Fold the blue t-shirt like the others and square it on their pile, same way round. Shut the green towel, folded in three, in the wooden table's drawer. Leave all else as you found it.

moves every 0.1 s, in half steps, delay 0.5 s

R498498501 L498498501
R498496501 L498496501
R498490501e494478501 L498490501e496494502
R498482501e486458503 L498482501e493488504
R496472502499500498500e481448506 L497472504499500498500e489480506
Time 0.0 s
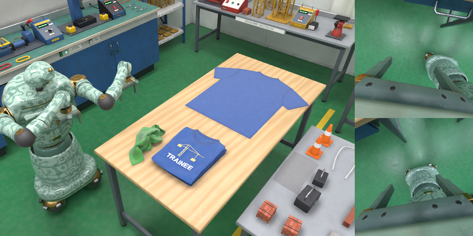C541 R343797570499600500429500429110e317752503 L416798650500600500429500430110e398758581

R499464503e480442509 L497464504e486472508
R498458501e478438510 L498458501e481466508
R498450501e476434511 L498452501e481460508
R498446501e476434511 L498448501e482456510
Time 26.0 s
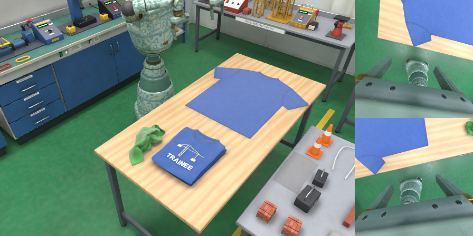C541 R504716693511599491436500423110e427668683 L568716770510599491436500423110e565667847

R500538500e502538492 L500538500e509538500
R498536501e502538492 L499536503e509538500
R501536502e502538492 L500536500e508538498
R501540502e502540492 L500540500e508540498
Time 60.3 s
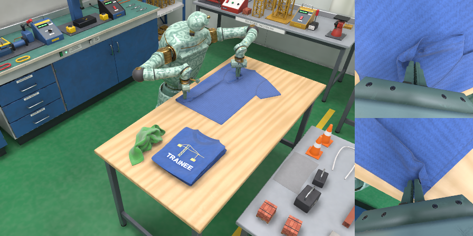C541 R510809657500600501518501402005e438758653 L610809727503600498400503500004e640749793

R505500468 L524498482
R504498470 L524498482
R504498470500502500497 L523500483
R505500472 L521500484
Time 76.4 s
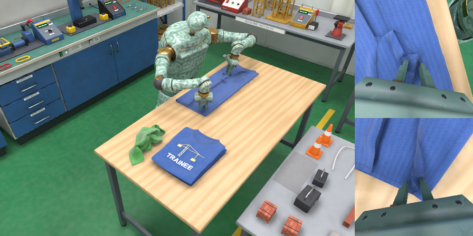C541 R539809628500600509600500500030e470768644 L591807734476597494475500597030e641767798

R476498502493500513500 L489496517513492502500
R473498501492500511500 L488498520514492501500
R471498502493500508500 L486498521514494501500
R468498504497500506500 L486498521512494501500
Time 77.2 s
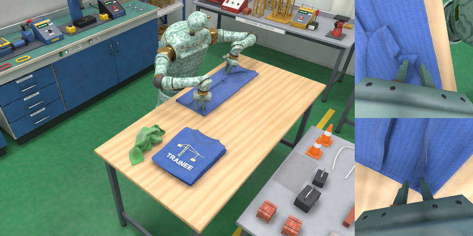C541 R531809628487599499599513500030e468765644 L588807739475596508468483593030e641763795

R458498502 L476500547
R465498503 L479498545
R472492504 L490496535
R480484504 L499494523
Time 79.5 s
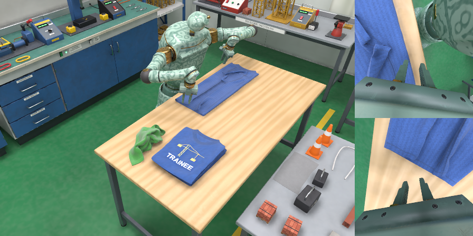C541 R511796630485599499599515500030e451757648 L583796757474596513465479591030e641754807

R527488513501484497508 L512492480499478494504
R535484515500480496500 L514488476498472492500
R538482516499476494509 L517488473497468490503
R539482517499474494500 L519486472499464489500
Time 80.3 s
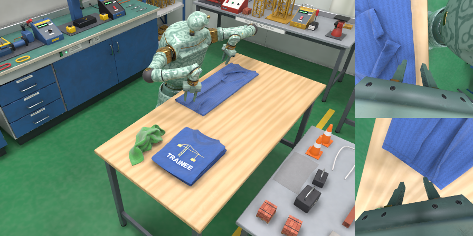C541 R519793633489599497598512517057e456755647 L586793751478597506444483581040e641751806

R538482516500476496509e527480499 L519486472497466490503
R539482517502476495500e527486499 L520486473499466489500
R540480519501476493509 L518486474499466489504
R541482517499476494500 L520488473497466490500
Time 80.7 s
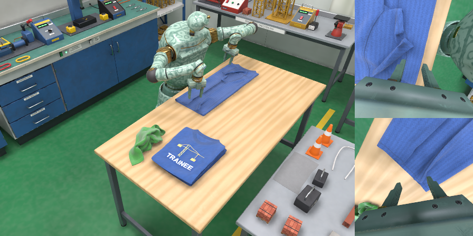C541 R528789636493600496593508535075e462754646 L591791745485599500424489564047e640746804

R541482517500474496508 L520486473497466490503
R539482517500474496500 L519486476497466490500
R536482517499476494507 L518486474497468490500
R534484516500478496500 L517488477497470490500
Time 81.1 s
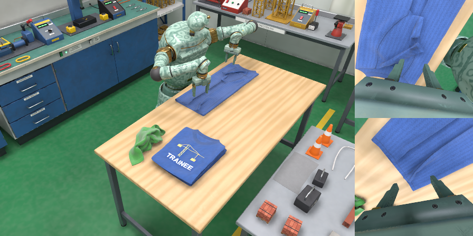C541 R537786640498600495586504551093e468751645 L595788739493600496410496543054e639742801

R530486513500482496500 L515488481498474492503
R522490511500486496500 L509492488499480494500
R514492508501490497500 L505494493500488496500
L503496496
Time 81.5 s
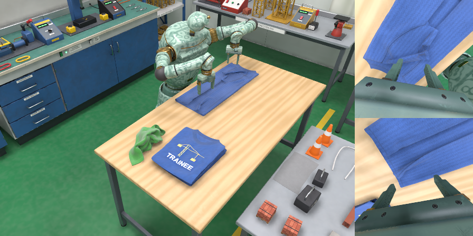C541 R546782644503600495573501568108e475751645 L600785733503600493401504516057e637737798

hold
R500498500
hold
R499500498500500500488 L498500501
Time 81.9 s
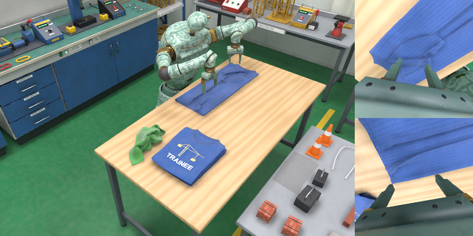C541 R550780645505600496567500574108e480751645 L602784730508600494400508504060e636733795

R494512489 L498508496
R490524478501500502469 L496520493502500504495
R483542461502498504500 L496534488505500504500
R479556448503496505467 L496546484506500506497
R475564441505496504500 L494552481507500508500
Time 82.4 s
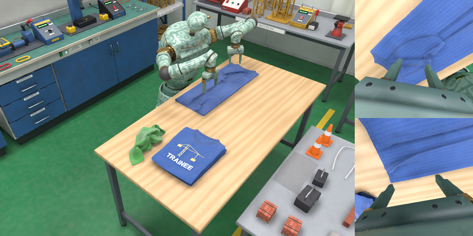C541 R551780645505600496567500575096e480751645 L602784730508599493400508503060e636733795

R476562443505498504485 L493550483505500509500
R480550454502498504500 L495538487504500507500
R487534471499498503500 L498526492
R492520486 L498516496
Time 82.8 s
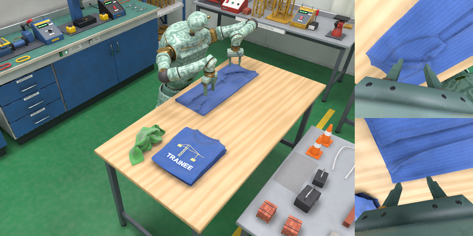C541 R547790636502600498565500576033e478757645 L601792727504600497400504504052e637737791

R494512494500500500500 L498514501500500500500
R494516497 L499518503
R492522498 L499524507
R490526499 L499526512
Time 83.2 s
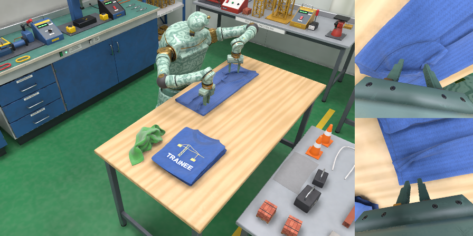C541 R544799627500600500564500577020e476765644 L600799724500600500400500504052e637743787

R488524499 L499524514
R486520503 L501516518
R486516508 L501508522
R483510514 L499504528
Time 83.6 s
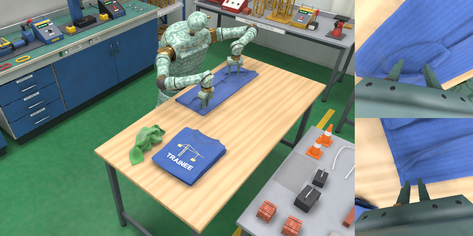C541 R542804626500600500564500577020e475768644 L600804725500600500400500504052e638745787

R476506520 L499502532
R474504523 L498500535
R473502521 L501500536
R471500522 L501500536
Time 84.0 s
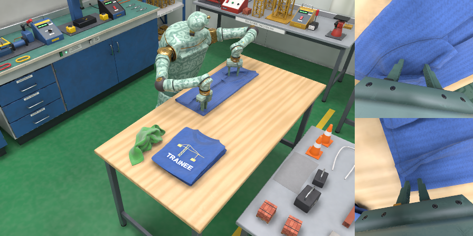C541 R539808627500600500564500577020e472771645 L600808729500600500400500504052e639748790

R469498523 L499500537
R468498524 L498500538500500500497
R469500523 L500500538
R471500522 L502500538
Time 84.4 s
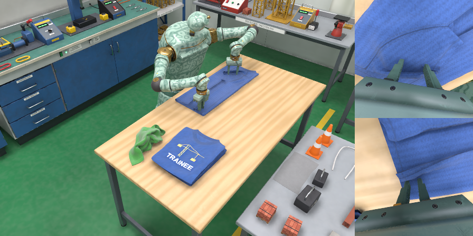C541 R534809631501600500564500577020e465772645 L601808736500600499400500504052e640748796

R473498521 L501500536
R474498519 L499500532
R479498516 L498500530
R486498512 L500500525
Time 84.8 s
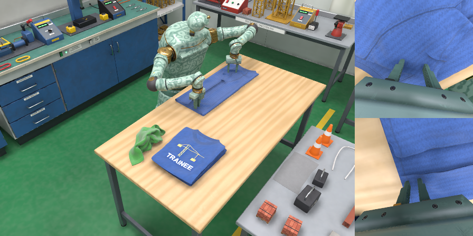C541 R528809636501600500564500577020e458771646 L601808743500600499400500504049e641749804

R492496507 L500498521
R496492505 L501494518
R496484505 L500488516
R496476505 L500480513
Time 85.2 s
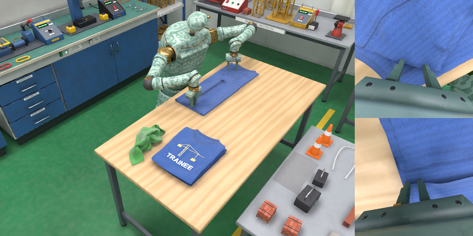C541 R523809640501600500564500577020e452770648 L601808750500600499400500504049e640750811

R497470504 L499472512
R499464503 L499466510
R500460504 L499462510
R500460504 L499462507
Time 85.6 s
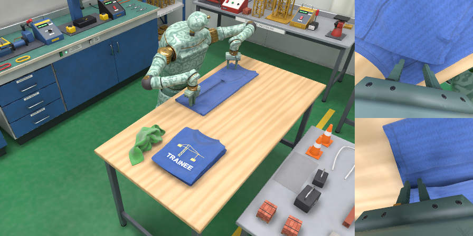C541 R522808641500600500564500577020e451769648 L601807754500600499400500504049e640750816

R499466503 L500466504
R499476503 L501476502
R501484502 L498484501
R501490502 L498492501
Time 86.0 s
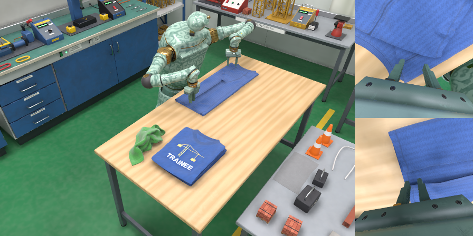C541 R521799642500600500564500577020e452765647 L601799756500600499400500504049e639747819

hold
hold
hold
R498494501 L499494503
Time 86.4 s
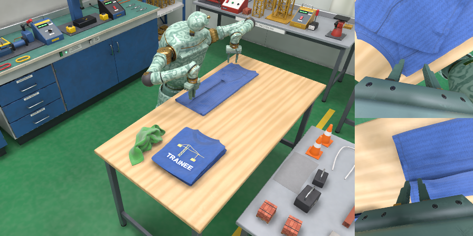C541 R522795642500600500564500577020e452762647 L601795757500600499400500504049e638744819

R496482502e498484505 L499482503e496488502
R496464502e496464509 L496466502499500498500e493472504
R497448504497500499500e497450511 L495450503e488458504
R499448503e499450510 L497450504e489458506
R500454500e499454512 L501454502e489460506
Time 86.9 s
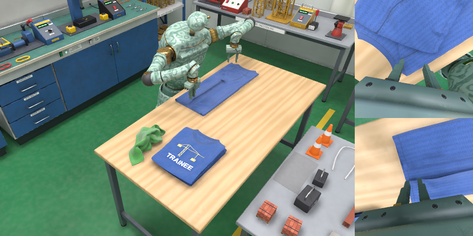C541 R522794642500600500564500577020e453762647 L601794757500600500400500504049e638744819

R498458501e499454512 L500458500e489458506
R498456501e498454513 L500456500e489456506
R500456500e499452512 L500456500e489454506
R502456499e501452511 L500456500e488454504
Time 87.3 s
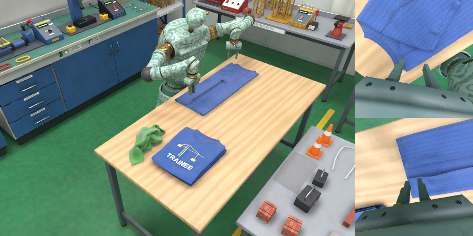C541 R521784642500600499564500577020e452752649 L601784757501600499400501504049e636736821

R500462500e501456511 L500460500e490460503
R500470500e499462512 L502470499500500500500e492464502
R500486500502500499500e504476507 L502484499501500502500e496474500
L500496500e498492501
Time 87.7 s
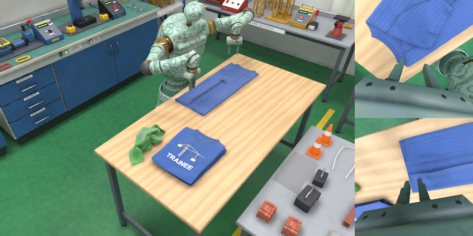C541 R521774642500600499564500577020e452742652 L601775757500600499400501504049e633727822

hold
hold
hold
R498496501
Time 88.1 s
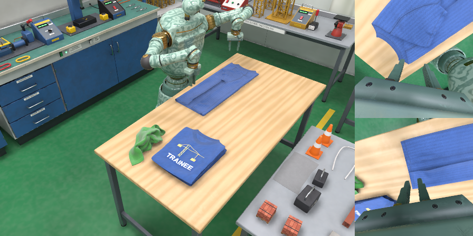C541 R521769642500600500564500577020e452734654 L601770757500600500400500504049e632719822

R500498500 B500497501
B500490505
B500479511
R497498499500500500500 B499469517
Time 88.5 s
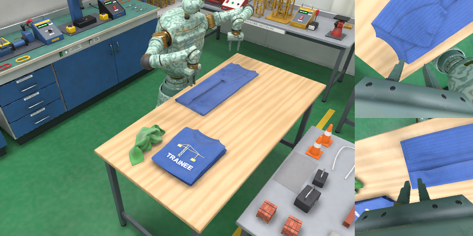C541 R521770642501600500564500577020e452735654 L601770757500600500400500504049e632719822

R496500497 B499460521
B500452525
B501446528
B500442530
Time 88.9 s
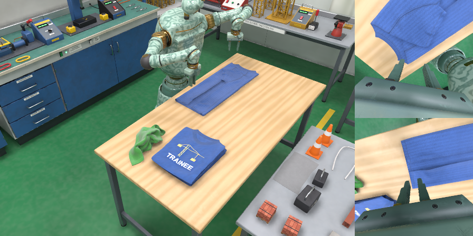C541 R521770639500600500563500578020e451735650 L598770755500600500400500502049e628719822

B500441531
B500441531
B500443529
B500446527
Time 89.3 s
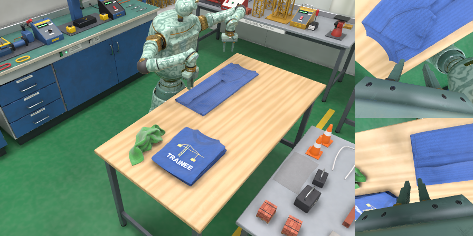C541 R517770629500600500557500582020e447735634 L586770750500600500400500495049e611719818

B500453525
B500460521
B500469516
B500479511
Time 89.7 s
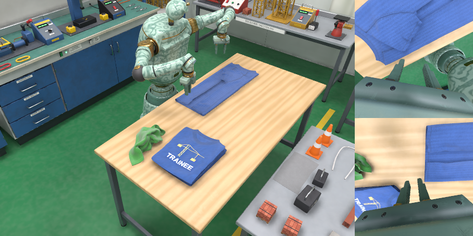C541 R513770614500600500550500587020e443735614 L571770741500600500401500486049e590719811

B500490505
hold
hold
hold
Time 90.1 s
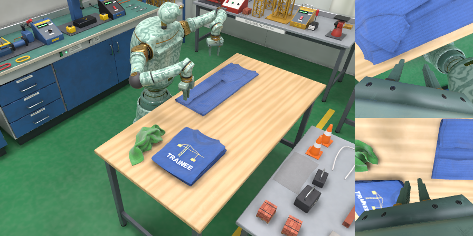C541 R511770604500600500544500590020e441735599 L561770734500600500402500480049e575719806

hold
hold
hold
R503500505 L493500490
